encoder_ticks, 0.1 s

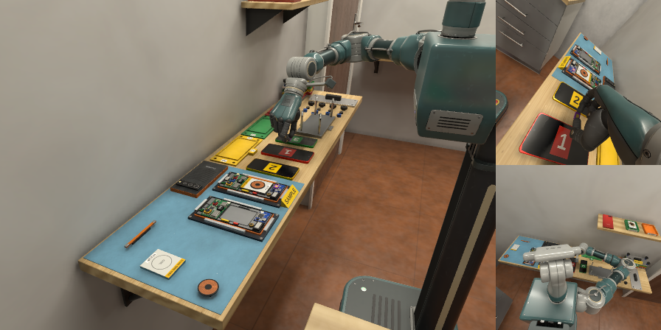R joints 82 48 -90 118 89 -51 -12, 435 -10 869, 0 -1 -100, 18 98 -1, 4, tips 18 33 107, 19 59 108, 6 45 62, -10 43 56, -22 42 51. Torso joints 623. Base. Camera 203 965 1325, 31 -82 -48, -94 -35 0
2976,2592,1019,3387,3057,1467,1910,4,18,33,107,19,59,108,6,45,62,-10,43,56,-22,42,51,623,0,0,2048

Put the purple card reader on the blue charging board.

2965,2469,1012,3351,2977,1471,2016,0,18,39,104,20,53,105,6,45,63,-10,44,55,-21,41,52,623,0,0,2048
